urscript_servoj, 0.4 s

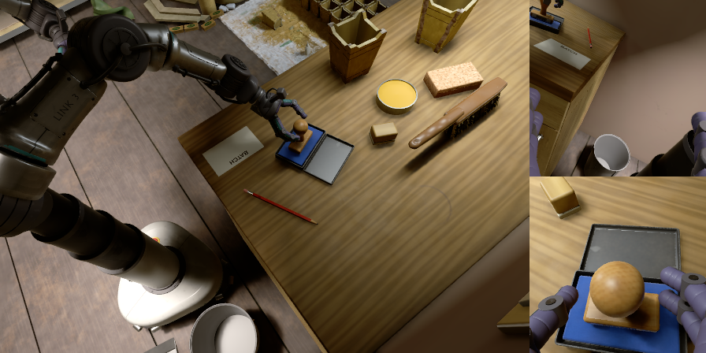R joints 103 -6 -21 70 124 37 37, 438 -359 78, 19 -77 -61, -97 -23 -1, 47, tips 0 -29 96, 8 30 97, -8 29 97. L joints 112 40 21 96 33 -67 -34, 301 105 155, -19 -96 -19, -94 12 33, 83, tips 0 50 96, 8 -49 97, -8 -49 97. Torso joints 397. Camera 105 -571 628, 32 33 -89, 57 -82 -10
servoj([1.7956, -0.1088, -0.3656, 1.2157, 2.1684, 0.6384, 0.6493]) # right
rq_move(110) # right
set_thumb([0.000, -0.029, 0.096]) # right
set_index([0.008, 0.030, 0.097]) # right
set_middle([-0.008, 0.029, 0.097]) # right
servoj([1.9611, 0.6944, 0.3697, 1.6763, 0.5800, -1.1724, -0.5884]) # left
rq_move(0) # left
set_thumb([0.000, 0.050, 0.096]) # left
set_index([0.008, -0.049, 0.097]) # left
set_middle([-0.008, -0.049, 0.097]) # left
set_torso([0.397])

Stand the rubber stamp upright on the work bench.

servoj([1.8321, -0.2359, -0.5951, 1.4729, 1.9789, 0.1529, 0.7804]) # right
rq_move(141) # right
set_thumb([0.000, -0.025, 0.096]) # right
set_index([0.008, 0.022, 0.097]) # right
set_middle([-0.008, 0.021, 0.097]) # right
servoj([1.9676, 0.6954, 0.3684, 1.6798, 0.5798, -1.1722, -0.5850]) # left
set_torso([0.396])
